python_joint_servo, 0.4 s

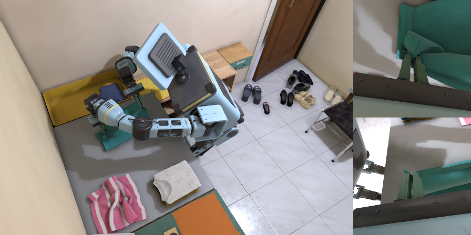R joints 112 41 -64 122 116 -68 -32, 378 -26 500, -27 70 -66, 93 36 0, 6. L joints 133 0 -94 52 93 -108 -18, 609 60 438, -10 28 -95, -93 -36 -1, 9. Torso joints 274. Base. Camera 500 1001 1754, -19 -57 -80, -96 27 4
right.servo_j([1.951, 0.714, -1.109, 2.134, 2.027, -1.189, -0.564])
right.gripper.move(0.006)
left.servo_j([2.323, 0.005, -1.648, 0.907, 1.627, -1.884, -0.319])
left.gripper.move(0.009)
torso.move(0.274)
base.move(0.000, 0.000, 0.000)

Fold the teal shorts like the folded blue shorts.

right.servo_j([1.837, 0.793, -1.078, 2.124, 2.062, -1.171, -0.702])
right.gripper.move(0.007)
left.servo_j([2.314, -0.031, -1.657, 0.855, 1.615, -1.886, -0.342])
left.gripper.move(0.005)
